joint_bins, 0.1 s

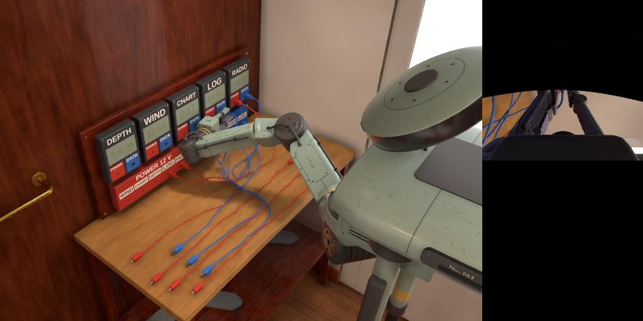R joints 39 104 -122 73 30 -100 25, 891 -325 971, 23 -97 0, 2 1 100, 14. Torso joints 621. Base. Camera -35 736 1832, 50 -62 -61, -78 -63 0

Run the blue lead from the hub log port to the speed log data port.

127 128 128 126 128 129 127 0 128 128 128 128
